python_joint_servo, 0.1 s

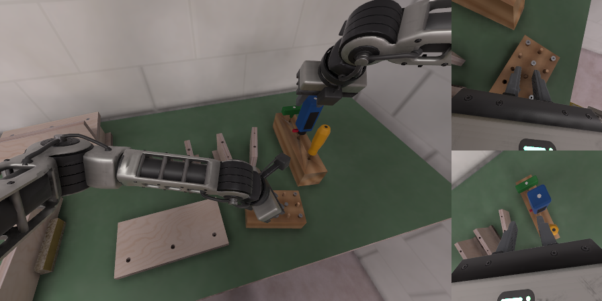R joints 111 48 -113 113 -109 68 75, 510 -200 256, 50 -4 -87, -9 -100 0, 38. L joints 60 14 -96 105 -138 54 30, 337 -127 68, 19 -54 -82, -94 -33 0, 22. Torso joints 467. Base. Head 0 50. Camera 117 1 535, 64 0 -77, 1 -100 0
right.servo_j([1.946, 0.830, -1.976, 1.968, -1.900, 1.187, 1.309])
right.gripper.move(0.038)
left.servo_j([1.048, 0.236, -1.682, 1.833, -2.412, 0.938, 0.521])
left.gripper.move(0.022)
torso.move(0.467)
base.move(0.000, 0.000, 0.000)
head.move(0.008, 0.872)

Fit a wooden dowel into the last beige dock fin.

left.gripper.move(0.000)
head.move(0.010, 0.872)
